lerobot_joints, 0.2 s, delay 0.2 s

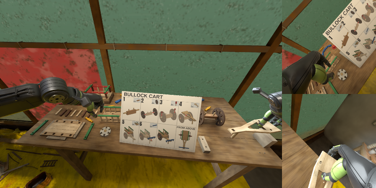R joints 59 64 -45 68 35 -89 72, 506 -629 135, 0 -1 -100, 22 -97 1, 62, tips 15 9 124, 24 86 125, 6 86 125, -10 42 57, -22 40 52. L joints 118 71 -112 124 78 -58 37, 444 249 210, 1 1 -100, -94 34 -1, 10, tips 15 -29 124, 15 -64 125, 6 -43 74, -10 -40 66, -22 -39 59. Torso joints 394. Base. Camera 108 7 581, 81 7 -58, 8 -100 0
{"right_j1.pos": 58.9, "right_j2.pos": 63.8, "right_j3.pos": -45.3, "right_j4.pos": 68.2, "right_j5.pos": 35.5, "right_j6.pos": -88.6, "right_j7.pos": 71.9, "right_grip.pos": 64, "right_thumb_x.pos": 14.6, "right_thumb_y.pos": 9.5, "right_thumb_z.pos": 124.4, "right_index_x.pos": 23.5, "right_index_y.pos": 85.9, "right_index_z.pos": 125.1, "right_middle_x.pos": 6.4, "right_middle_y.pos": 86.1, "right_middle_z.pos": 125.2, "right_ring_x.pos": -10.3, "right_ring_y.pos": 41.5, "right_ring_z.pos": 56.7, "right_little_x.pos": -21.6, "right_little_y.pos": 40.5, "right_little_z.pos": 51.6, "left_j1.pos": 118.3, "left_j2.pos": 71.1, "left_j3.pos": -111.7, "left_j4.pos": 123.9, "left_j5.pos": 78.2, "left_j6.pos": -58.3, "left_j7.pos": 37.1, "left_grip.pos": 10, "left_thumb_x.pos": 15.3, "left_thumb_y.pos": -29.1, "left_thumb_z.pos": 124.0, "left_index_x.pos": 15.4, "left_index_y.pos": -64.5, "left_index_z.pos": 125.3, "left_middle_x.pos": 6.1, "left_middle_y.pos": -43.4, "left_middle_z.pos": 74.2, "left_ring_x.pos": -9.9, "left_ring_y.pos": -40.2, "left_ring_z.pos": 65.9, "left_little_x.pos": -21.6, "left_little_y.pos": -39.4, "left_little_z.pos": 59.1, "t1.pos": 394.4, "forward.pos": 0.0, "left.pos": 0.0, "turn_left.pos": 0.0}

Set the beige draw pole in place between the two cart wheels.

{"right_j1.pos": 60.0, "right_j2.pos": 63.8, "right_j3.pos": -44.4, "right_j4.pos": 75.4, "right_j5.pos": 39.5, "right_j6.pos": -85.8, "right_j7.pos": 60.6, "right_grip.pos": 49, "right_thumb_x.pos": 15.9, "right_thumb_y.pos": 33.5, "right_thumb_z.pos": 121.3, "right_index_x.pos": 22.6, "right_index_y.pos": 73.4, "right_index_z.pos": 124.3, "right_middle_x.pos": 6.2, "right_middle_y.pos": 73.5, "right_middle_z.pos": 123.3, "right_ring_x.pos": -10.5, "right_ring_y.pos": 41.7, "right_ring_z.pos": 56.5, "right_little_x.pos": -21.3, "right_little_y.pos": 40.9, "right_little_z.pos": 51.1, "left_j1.pos": 118.3, "left_j2.pos": 71.1, "left_j3.pos": -111.7, "left_j4.pos": 123.9, "left_j5.pos": 78.2, "left_j6.pos": -58.3, "left_j7.pos": 37.1, "left_grip.pos": 10, "left_thumb_x.pos": 15.2, "left_thumb_y.pos": -29.9, "left_thumb_z.pos": 124.0, "left_index_x.pos": 14.8, "left_index_y.pos": -63.6, "left_index_z.pos": 125.2, "left_middle_x.pos": 6.1, "left_middle_y.pos": -43.5, "left_middle_z.pos": 74.4, "left_ring_x.pos": -9.9, "left_ring_y.pos": -40.3, "left_ring_z.pos": 65.3, "left_little_x.pos": -21.4, "left_little_y.pos": -39.5, "left_little_z.pos": 59.1, "t1.pos": 394.4, "forward.pos": 0.0, "left.pos": -0.1, "turn_left.pos": 0.0}
